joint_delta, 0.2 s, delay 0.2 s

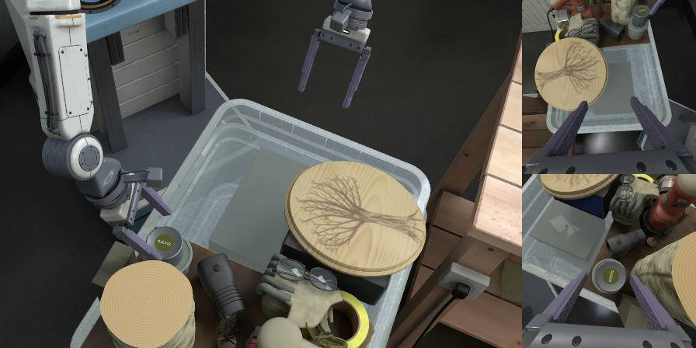R joints 27 45 94 41 42 71, 775 -317 887, 29 34 -89, 76 -64 0, 80. L joints 0 24 117 52 32 79, 722 79 967, 27 -42 -87, -85 -53 0, 80. Torso joints 697. Camera 1211 -491 1807, -40 36 -84, 57 82 8

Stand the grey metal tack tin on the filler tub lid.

R558378615481531466500
